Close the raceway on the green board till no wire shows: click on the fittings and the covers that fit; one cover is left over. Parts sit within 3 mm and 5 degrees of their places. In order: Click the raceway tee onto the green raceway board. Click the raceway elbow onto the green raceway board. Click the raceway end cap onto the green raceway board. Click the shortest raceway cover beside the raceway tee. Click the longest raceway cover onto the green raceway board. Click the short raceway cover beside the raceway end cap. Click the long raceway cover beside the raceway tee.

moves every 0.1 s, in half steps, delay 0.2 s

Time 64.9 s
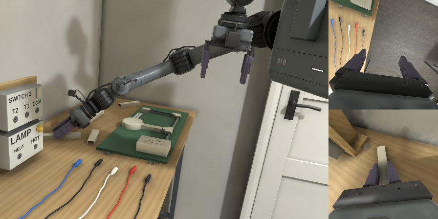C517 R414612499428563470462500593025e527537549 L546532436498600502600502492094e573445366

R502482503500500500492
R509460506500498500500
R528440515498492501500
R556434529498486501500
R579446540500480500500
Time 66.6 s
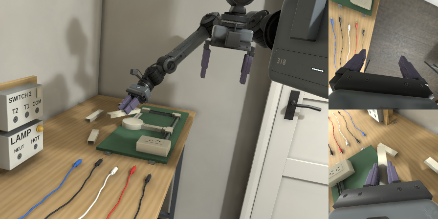C517 R475591529451561437421500561025e560495592 L546532436498600502600502492094e573445366

R600504553497474499500
R600506553497476499500
R598512554500476500500
R597516552498476501500
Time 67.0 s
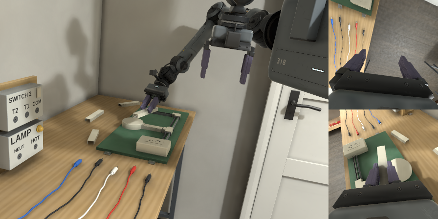C517 R497592541464560429411500545025e566485593 L546532436498600502600502492094e574445366

R593520555497476499500
R579530550500480500500
R562538542500486500500
R536534527500492500500
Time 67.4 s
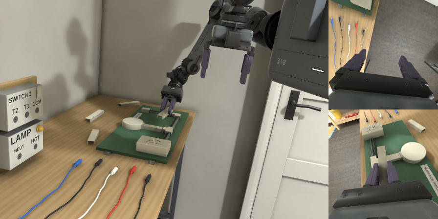C517 R518595553477559423404500528025e568481593 L546532436498600502600502492094e574445366

R514528515
R503516508
hold
hold
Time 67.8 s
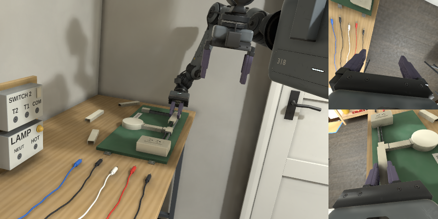C517 R527602559483559421402500521025e566486593 L546532436498600502600502492094e574445366

hold
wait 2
R500508500
R501514502499498498500
R500512504
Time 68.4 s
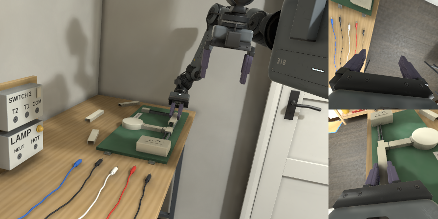C517 R527603559483559421402500521025e566487593 L546532436498600502600502492094e574445366

R500508507500500500500
R502508506503500501500
R501510502506500498500
R499514498506500498500
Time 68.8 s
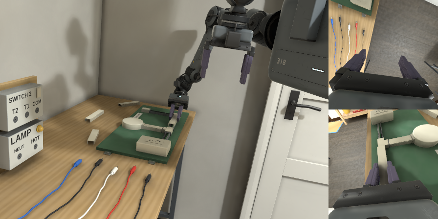C517 R527605560484559421402501521025e565489593 L546532436498600502600502492094e574445366

R499516498504500500500
R501512497
hold
hold
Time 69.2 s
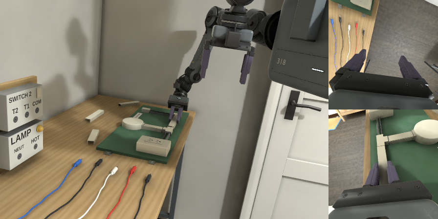C517 R527608560484562423402500521025e565490593 L546532436498600502600502492094e574445366

R502510496
R506516494
R507524493
R511528491
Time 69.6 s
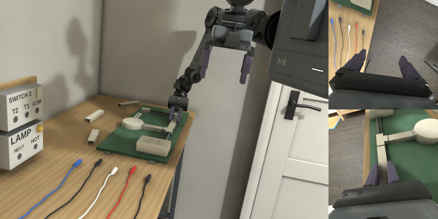C517 R527608560484562424402500521025e565490593 L546532436498600502600502492094e574445366

R511528491
hold
R507520493
R504510495
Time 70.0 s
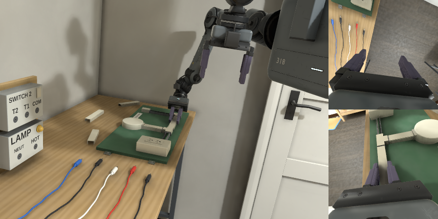C517 R527608560484561423402500520025e565491593 L545532436498600503600502492094e573445366

R502504496
R501500497
hold
hold
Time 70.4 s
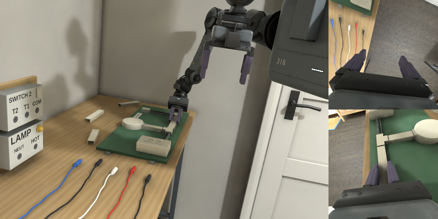C517 R527608560484562423402500520025e565491593 L546532436498600502600502492094e574445366

hold
R500500500502500499515
R500502500
hold
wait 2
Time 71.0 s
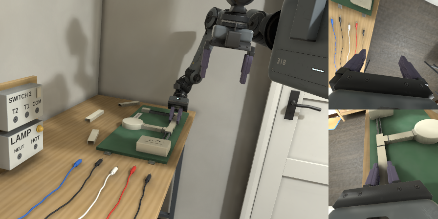C517 R527608560484562423402500520025e565491593 L546532436498600502600502492094e574445366

hold
hold
hold
R500484500
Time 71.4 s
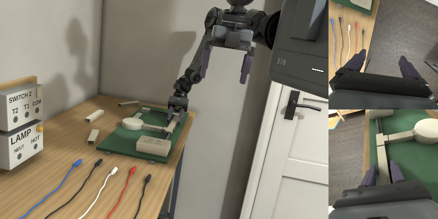C517 R527609560484562423402500521040e565491593 L546532436498600502600502492094e574445366

R502464499
R500442500
R500428500e524434497
R500436500
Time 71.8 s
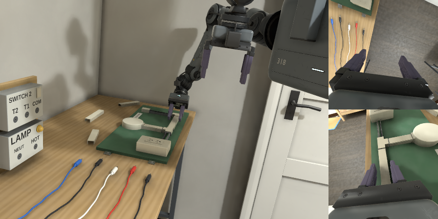C517 R528603560484562423402500521040e565487593 L546532436498600502600502492094e574445366

R500458500
R500480500
hold
hold
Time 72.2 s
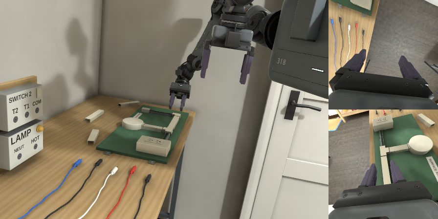C517 R528591560484563424402500521040e570475592 L546532436498600502600502492094e574445366

hold
B500496505
B498486519
B496472537
B495462550
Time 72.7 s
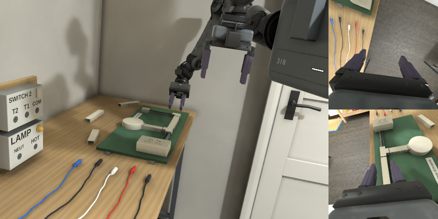C517 R526591560485562423402500519040e569475592 L546532436498600502600502493094e574445366

B495460553
B496465547
B497475533
B498489515
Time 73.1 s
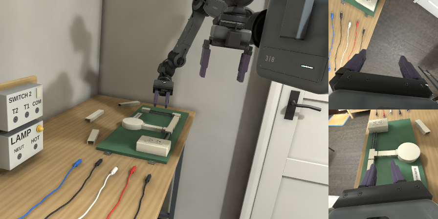C517 R508591561496562422400500505040e548475598 L546532441498600502600502508094e583445375

hold
hold
hold
hold
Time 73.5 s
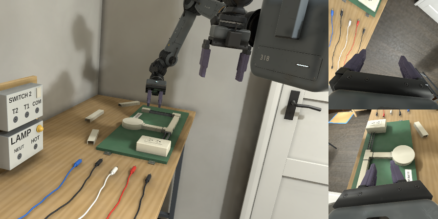C517 R503591560500562422400500500040e538475600 L546532442498600502599502512094e587445379

hold
hold
R489492490500500500516
R476486477
R453488456503498501500
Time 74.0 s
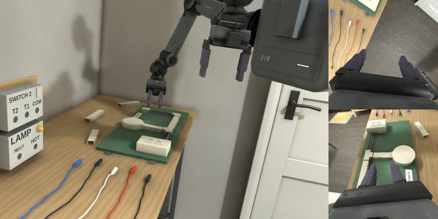C517 R503591560500562422400500500040e538475599 L546532442498600502599502512094e587445379

R434494437
R424498428502496499500
R423504426
R421506427503498501500
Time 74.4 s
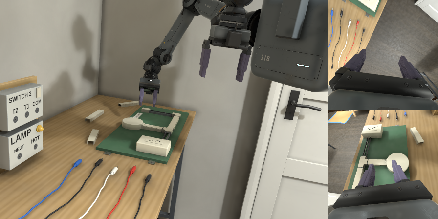C517 R493589551500563422400500500055e536475599 L546532442498600502599502512094e587445379

R423508426504498502500
R423510426504498502500
R423514426503498501500
R422518429504498500500
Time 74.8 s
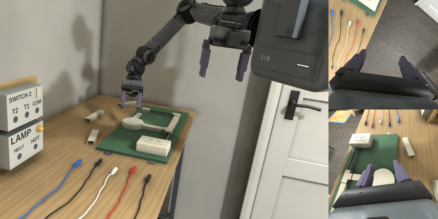C517 R478590537502564423400500497056e530486597 L546532442498600502599502512094e587445379

R422522429
R427530430503496501500e448608429
R438538435e442578419
R457538454
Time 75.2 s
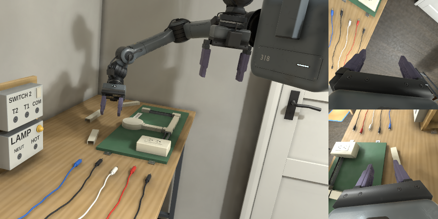C517 R458594519503566425400500496056e523511591 L546532442498600502599502512094e587445379

R478538476503500498500
R491524494
R497508499501500502500
hold
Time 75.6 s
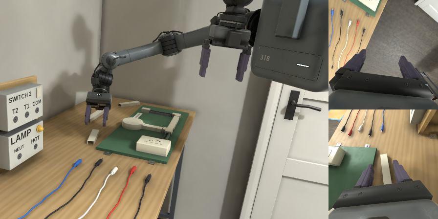C517 R448602508505567426400500494056e513524576 L546532442498600502599502512094e587445379

R501500502500500500500
hold
R499502498500500500484
R501510494
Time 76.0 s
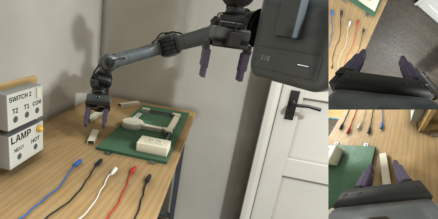C517 R448603508505567426400500494056e513524576 L546532442498600502599502512094e587445379

R501518490
R500526486
R499530484
R501526487
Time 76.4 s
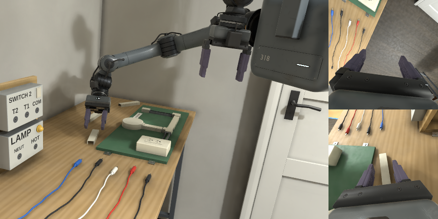C517 R448605507505567426400500494045e512525574 L546532442498600502599502512094e587445379

R500518493
R501512497
R500506500500500500480
R500504500
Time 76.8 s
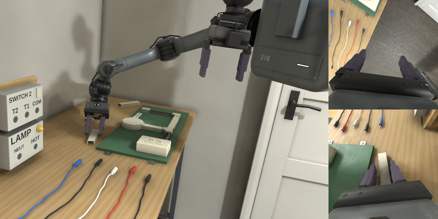C517 R448611504505567426400500493040e511528571 L546532442498600502599502512094e587445379

R500502500
hold
hold
hold
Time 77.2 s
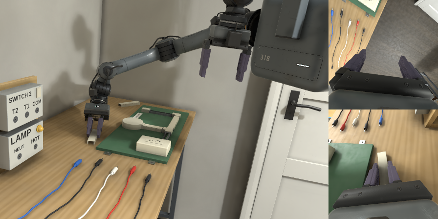C517 R448612504505567426400500493026e511529570 L546532442498600502599502512094e587445379

R500500500500500500492
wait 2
R501480502500502500500
R504460507500504500500
R515446528500514500500
R529438546500526500500
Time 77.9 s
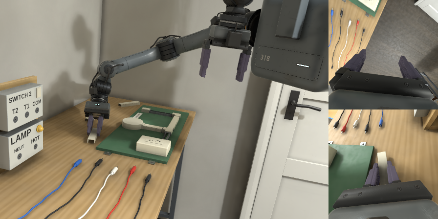C517 R448610504504567426400500494025e512528572 L546532442498600502599502512094e587445379

R539448558502534499500
R542464556500536500500
R545476552498536501500
R547482556500536500500e513368518 Le500500500
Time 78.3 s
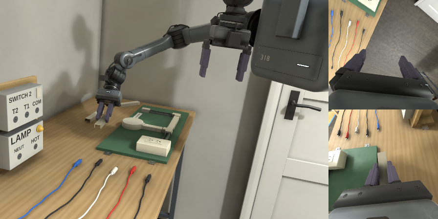C517 R454598513491568427401500512025e523515590 L546532442498600502599502512094e587445379

R546484561499538498500
R542486563498538501500
R545492564500538500500
R544492562500538500500
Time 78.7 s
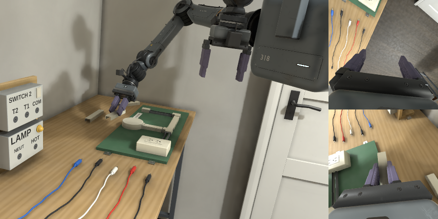C517 R465593527469568434409500542025e527487596 L546532442498600502599502512094e587445379

R542494563500538500500
R543496565500538500500
R546498566502538499500
R545498564502536499500
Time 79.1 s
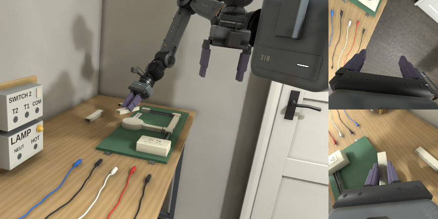C517 R474592540454569444423500564025e530474595 L546532442498600502599502512094e587445379

R545500564500536500500
R546502566500538500500
R549502566501538497500
R548504564501538497500
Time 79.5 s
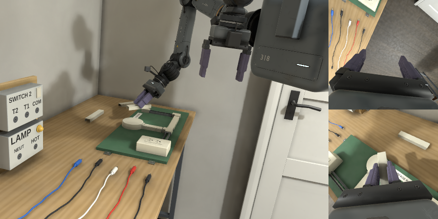C517 R485592556439569462448500585025e532470594 L546532442498600502599502512094e587445379

R546506566502538499500
R549506566502538499500
R547508567500538500500
R546510566500538500500
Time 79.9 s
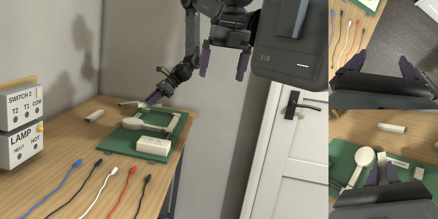C517 R496592571431571482475500597025e533470595 L546532442498600502599502512094e587445379

R547514567502538499500
R544516567502536499500
R536526560499532498500
R528534551499528498500
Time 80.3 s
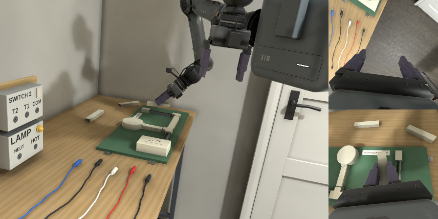C517 R507595586430571502503500600025e533475597 L546532442498600502599502512094e587445379

R511534533500518500500
R500528514502508499500
R495516503
hold
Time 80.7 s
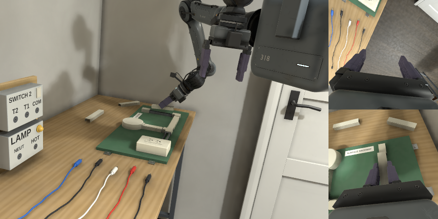C517 R511602595431571514520500598025e533483599 L546532442498600502599502512094e587445379

hold
R500500500
hold
R497508499
R496516500499500503500
R493514500
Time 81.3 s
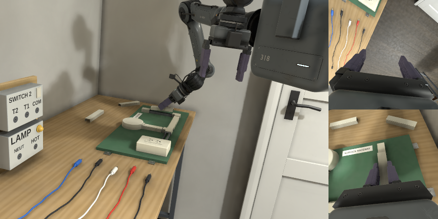C517 R511603595432572515521500598025e533485599 L546532442498600502599502512094e587445379

R493506500
R494506502502500503500
R498508501503500508500
R500514500501500509500
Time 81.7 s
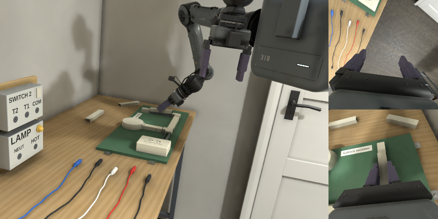C517 R510606595431571515521500598025e533487599 L546532442498600502599502512094e587445379

R500516500502500506500
R500510500
hold
hold
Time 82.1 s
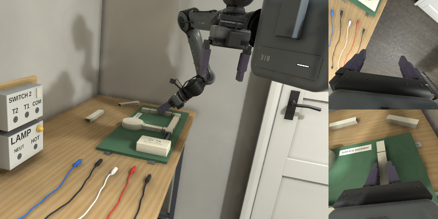C517 R510608596427567515521500598025e533495600 L546532442498600502599502512094e587445379

R501510497
R504518495
R505524492500500500500
R506528491
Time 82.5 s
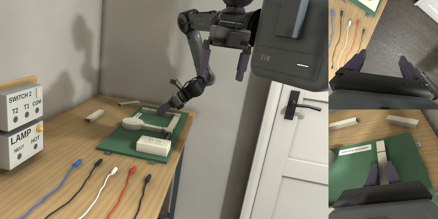C517 R510609596427566516521500598025e533496600 L546532442498600502599502512094e587445379

hold
hold
R503520493
R502512496
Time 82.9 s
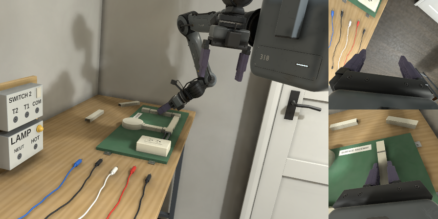C517 R510609596426565516521500598025e533498600 L545532442498600502599502512094e587445379

R499506498
R499502498
R497500499
hold
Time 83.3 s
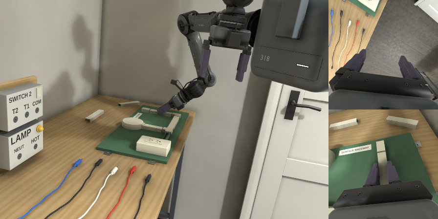C517 R510609596426565516521500598025e533498600 L546532442498600502599502512094e587445379

hold
R499502498498500497515
hold
R502502499
hold
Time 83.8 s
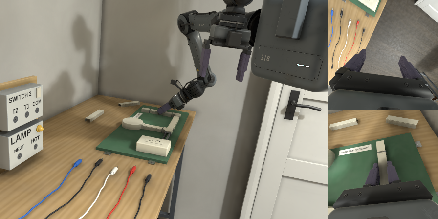C517 R510609596426566516521500598025e533497600 L546532442498600502599502512094e587445379

hold
hold
hold
hold
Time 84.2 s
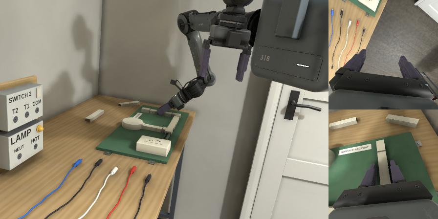C517 R510609595427566516521500598040e533497600 L546532442498600502599502512094e587445379

R497484499
R497466499
R498442501
R501430502
